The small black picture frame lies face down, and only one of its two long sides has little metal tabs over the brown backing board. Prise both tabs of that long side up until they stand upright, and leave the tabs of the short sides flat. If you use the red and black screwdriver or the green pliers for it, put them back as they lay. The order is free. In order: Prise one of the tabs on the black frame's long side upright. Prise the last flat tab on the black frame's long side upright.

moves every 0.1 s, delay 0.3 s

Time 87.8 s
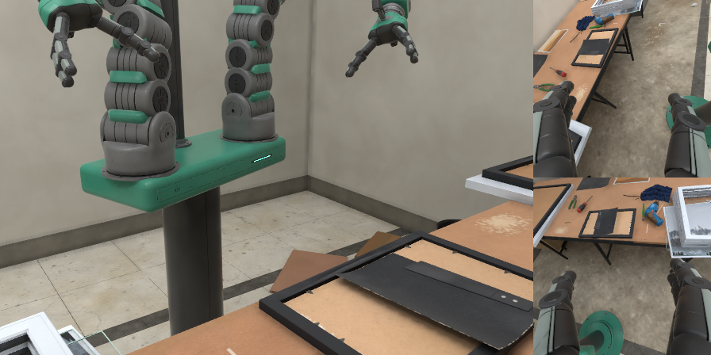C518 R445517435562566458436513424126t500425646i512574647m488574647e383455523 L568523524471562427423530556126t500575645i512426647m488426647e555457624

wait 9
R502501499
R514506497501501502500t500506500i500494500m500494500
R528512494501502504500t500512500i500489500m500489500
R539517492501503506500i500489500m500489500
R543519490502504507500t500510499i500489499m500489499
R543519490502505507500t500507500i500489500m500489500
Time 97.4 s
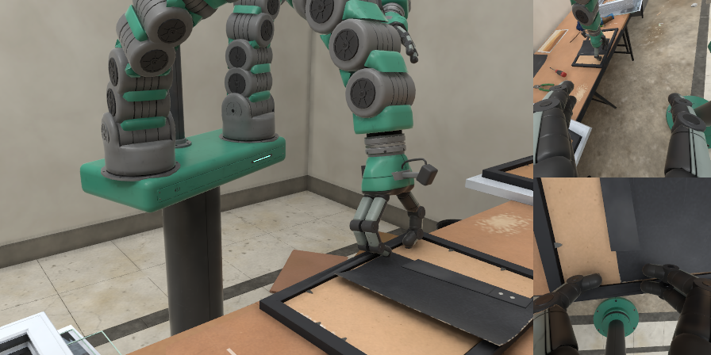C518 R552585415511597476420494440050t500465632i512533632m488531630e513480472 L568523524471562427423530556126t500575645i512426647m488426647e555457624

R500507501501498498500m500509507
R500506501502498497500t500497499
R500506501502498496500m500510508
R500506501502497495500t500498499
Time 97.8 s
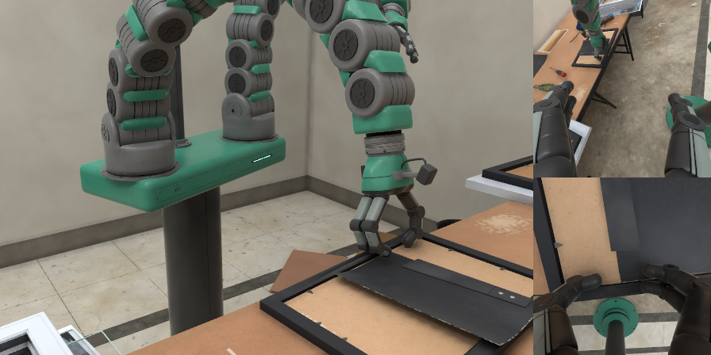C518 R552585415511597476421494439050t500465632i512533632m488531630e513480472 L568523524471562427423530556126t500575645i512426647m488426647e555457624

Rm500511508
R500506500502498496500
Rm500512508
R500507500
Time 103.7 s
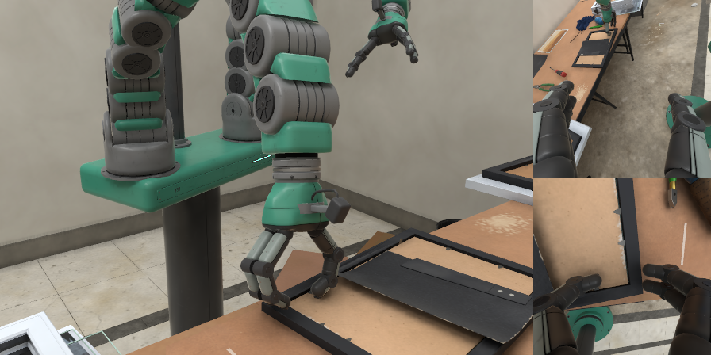C518 R512584378501596471422483440051t500465631i512533632m488533632e492480446 L568523524471562427423530556126t500575645i512426647m488426647e555457624

R499499500
R500495501t500501501i500497499m500497499
R501495501t500501502i500498500m500498500
R502497501t500506500i500495499m500494499
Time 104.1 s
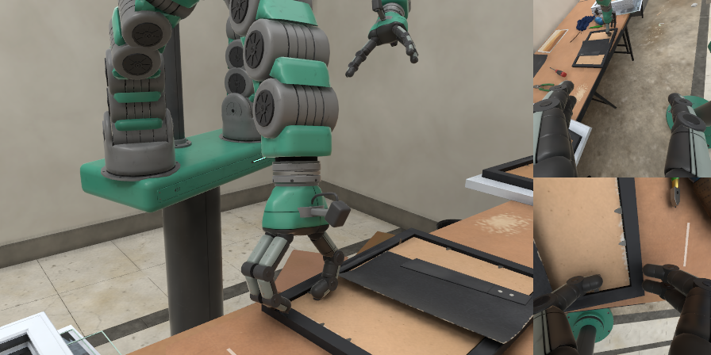C518 R513585378502596471422484440049t500467629i512533632m488533632e492480445 L568523524471562427423530556126t500575645i512426647m488426647e555457624

R501500501500501500500t500501499i500499499m500499499
R500501501t500502499i500499499m500499499
R499502500t500499499
R499502500
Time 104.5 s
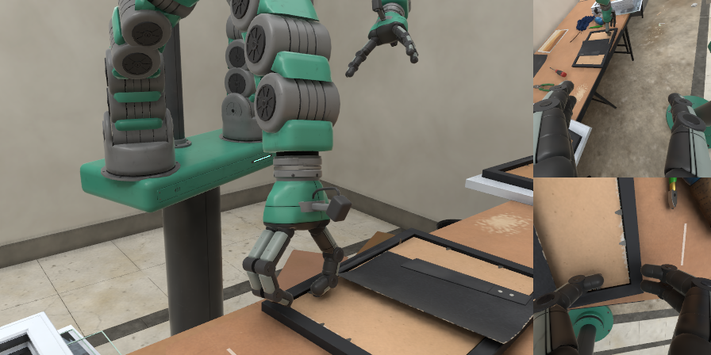C518 R513583379501596471421483441043t500470631i512529631m488529631e492479446 L568523524471562427423530556126t500575645i512426647m488426647e555457624

R499502501
R499501502
R499501502
R500502501
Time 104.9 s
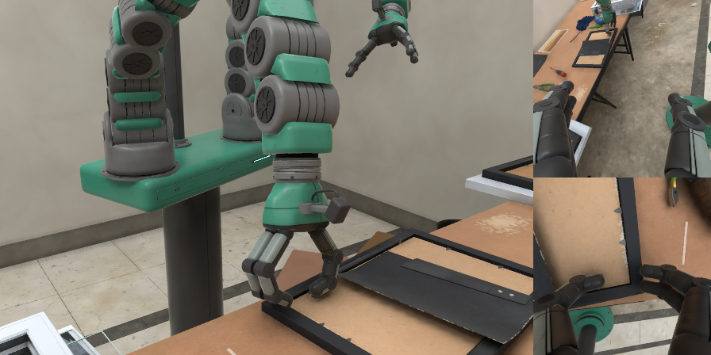C518 R513584379501596471421483441044t500469630i512530631m488530631e492480446 L568523524471562427423530556126t500575645i512426647m488426647e555457624

R500503500
R500504500
R499504501
R498505502
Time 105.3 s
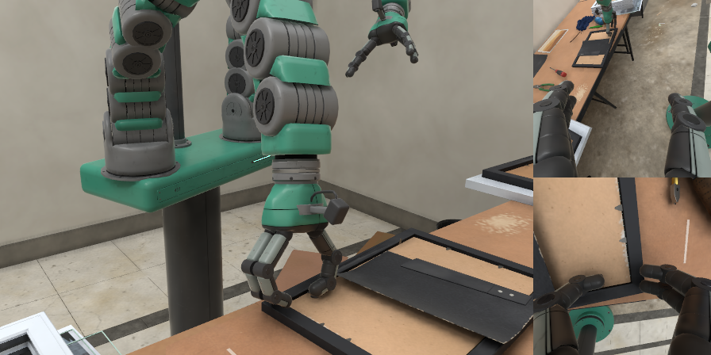C518 R512585379501596471421483441044t500469630i512530631m488530631e492480446 L568523524471562427423530556126t500575645i512426647m488426647e555457624

R498505502
R497506502
R497505502
R497505503t500498502
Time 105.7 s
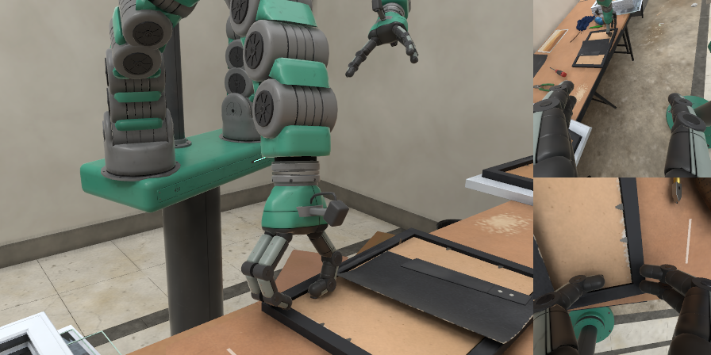C518 R512585380502596471421484441043t500470628i512530631m488530631e492480446 L568523524471562427423530556126t500575645i512426647m488426647e555457624

hold
Rm500501501
R498505501t500497503
hold
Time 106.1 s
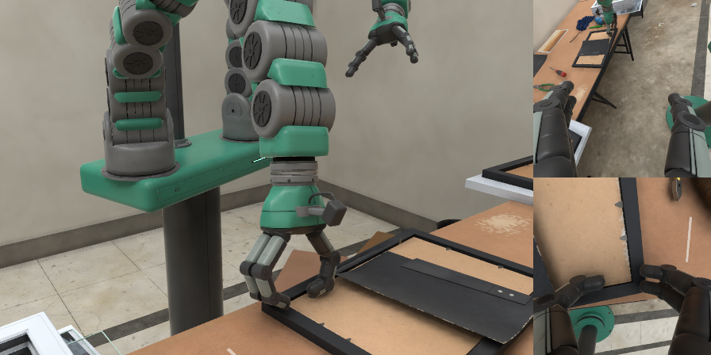C518 R512585380502596471421484441043t500470628i512530631m488530630e492480447 L568523524471562427423530556126t500575645i512426647m488426647e555457624

hold
R498506501500499500500t500496503
R498506502501499498500
R498506502502499498500
R498505501502498498500t500496503
R498505501501498498500t500496503m500502502
R499505501501499498500m500502503
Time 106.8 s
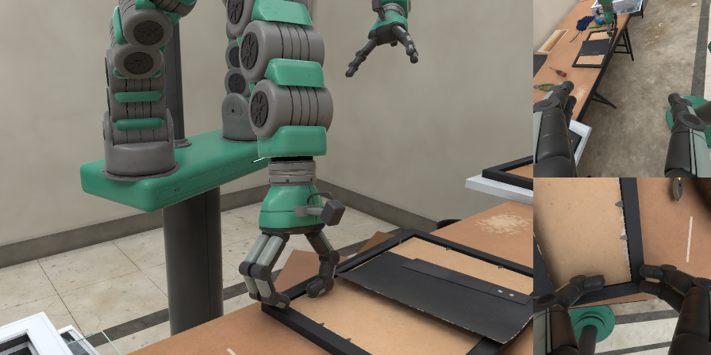C518 R512585380504596472421486440043t500470629i512530631m488530630e490479445 L568523524471562427423530556126t500575645i512426647m488426647e555457624

Rm500503503
hold
R499505501500499499500m500504504
hold
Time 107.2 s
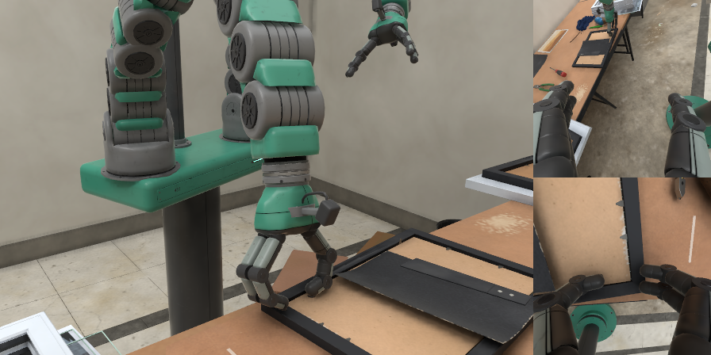C518 R511585380507596474422489439043t500469630i512530631m488529629e488478444 L568523524471562427423530556126t500575645i512426647m488426647e555457624

hold
R500505502501499499500t500497501m500505505
R500505502501499498500
R499504502502499497500m500506505
